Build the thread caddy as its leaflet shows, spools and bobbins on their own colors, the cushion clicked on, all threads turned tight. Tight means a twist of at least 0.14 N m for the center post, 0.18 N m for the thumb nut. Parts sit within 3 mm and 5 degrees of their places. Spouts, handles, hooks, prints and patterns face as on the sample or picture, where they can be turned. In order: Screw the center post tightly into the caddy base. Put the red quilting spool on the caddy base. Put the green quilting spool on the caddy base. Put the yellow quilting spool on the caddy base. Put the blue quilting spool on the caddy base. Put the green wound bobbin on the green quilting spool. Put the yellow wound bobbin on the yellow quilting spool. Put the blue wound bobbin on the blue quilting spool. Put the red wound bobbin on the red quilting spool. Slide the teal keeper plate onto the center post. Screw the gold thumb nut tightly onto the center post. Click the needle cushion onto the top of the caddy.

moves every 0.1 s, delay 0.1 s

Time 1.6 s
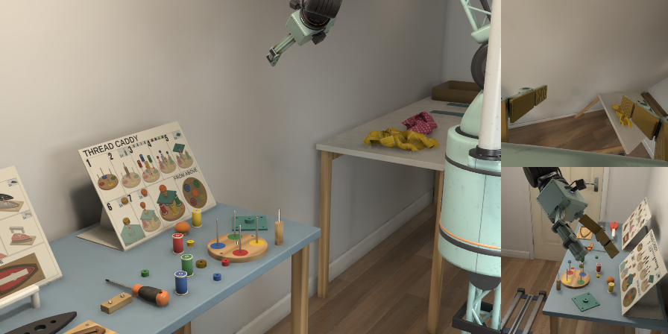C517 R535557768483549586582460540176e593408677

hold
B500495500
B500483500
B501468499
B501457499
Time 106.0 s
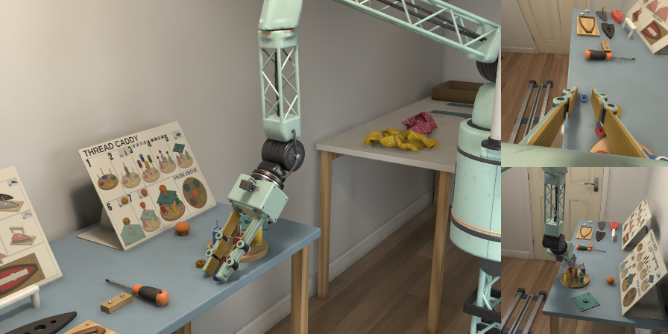C517 R477671600451572450429500570037e524492643

hold
hold
hold
hold
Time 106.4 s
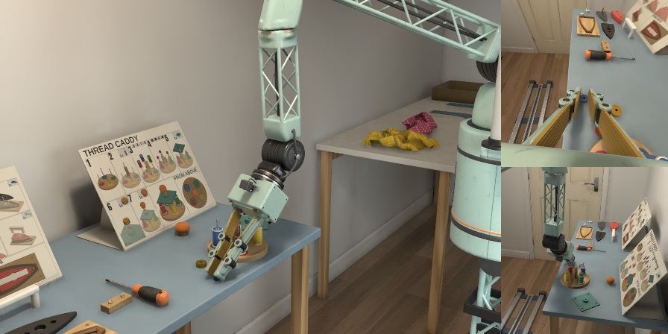C517 R477671600451572450429500570019e524492643

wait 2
R500488500
R500475501500498500500
R501465507500494499500
R499463514500489499500
R498470526499485499500
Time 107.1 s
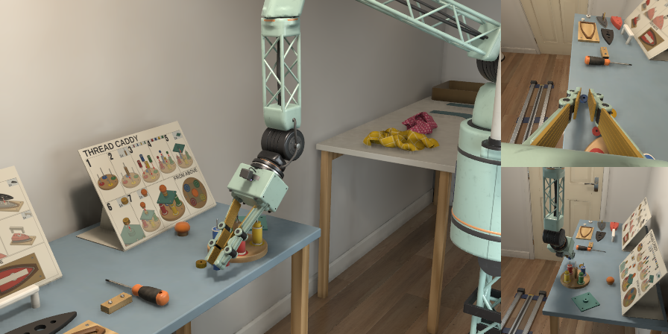C517 R477662601452572449427499568019e527484645

R498479537499483499500
R497486542499482500500
R498488541499482500500
R498488541499482499500
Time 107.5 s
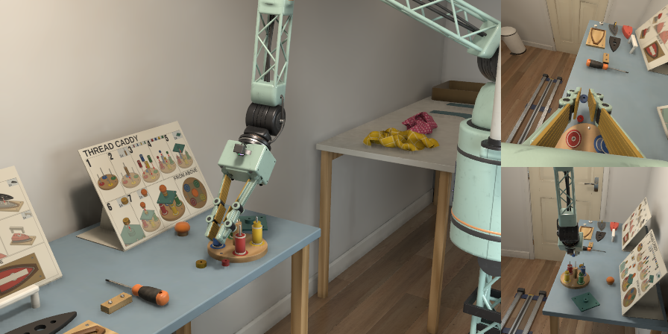C517 R476651616466572439412499547019e530475671

R498488543500483499500
R498488543500485499500
R498489539500488500500
R499495529500492500500
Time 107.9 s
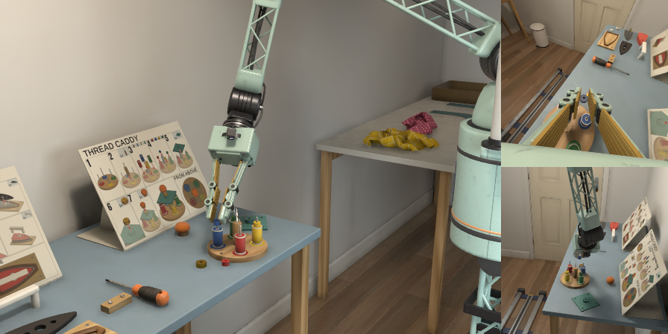C517 R475646632480571433404500528019e531474684

R500501516
R499504507
R499503503
R500501502501500500500
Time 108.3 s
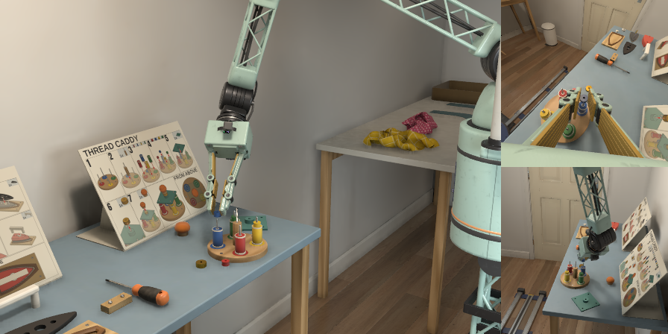C517 R475645640486571431402500521019e531476691

R500500501
hold
hold
R499504500
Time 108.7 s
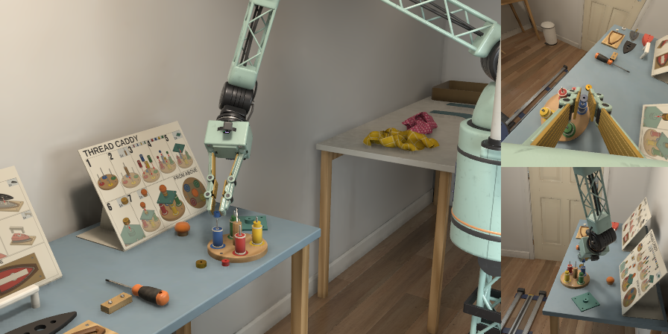C517 R475645641486572432402500521019e531475691

R499508500
R500511500
R500513500
R500514500
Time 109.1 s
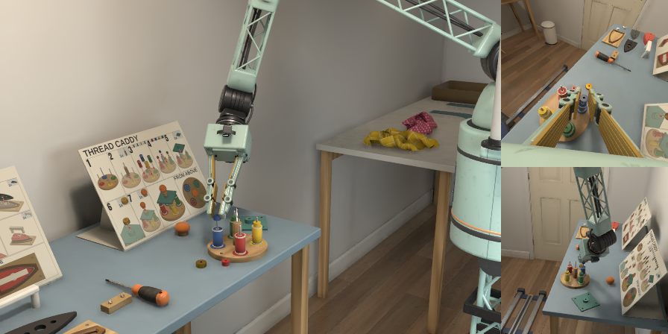C517 R475649641486572432402500520019e529479692

R500514500
R500510500
R500506500
R500503500500500500500
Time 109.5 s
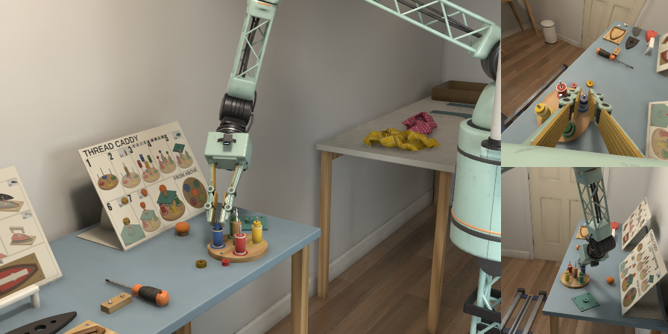C517 R475654641486571432402500520019e528483692

hold
hold
R500500500500500500510
R500500500500500500506
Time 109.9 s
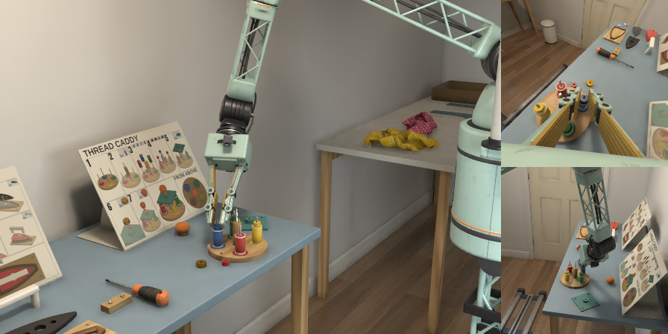C517 R475654641486571431402500520019e527483692

hold
hold
hold
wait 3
R500488500
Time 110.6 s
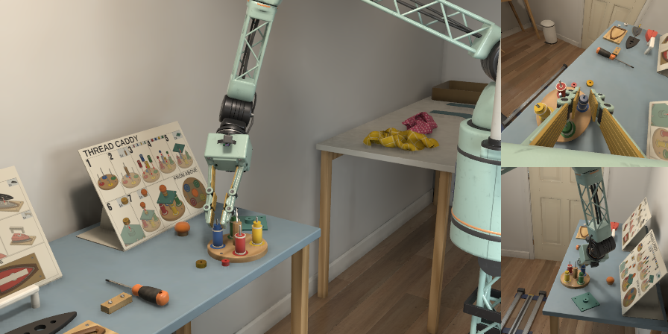C517 R475654641486571431402500520026e527483692

R500476499501500500500
R502474494504501499500
R503483486508502498511
R505499476512502497500
